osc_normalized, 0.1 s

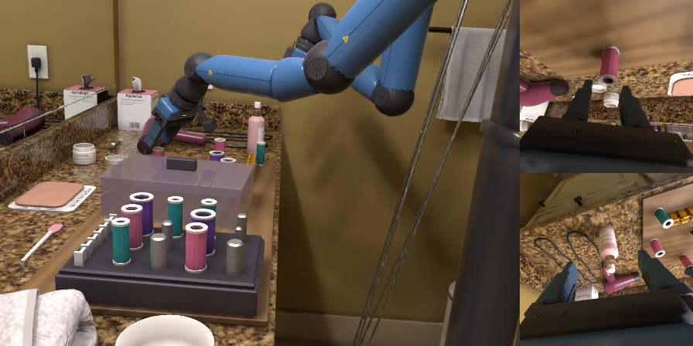R 355 -440 196, 39 -4 -92, 10 99 0, 94. L 651 -164 96, 50 -31 -81, 52 85 0, 44. Base. Camera 356 1045 399, 4 -96 -29, -100 -6 6

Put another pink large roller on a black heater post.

[0.000, 0.000, 0.000, 0.000, 0.000, 0.000, -1.00, 0.001, 0.002, -0.045, 0.000, 0.000, 0.000, 0.07, 0.000, 0.000, 0.000]
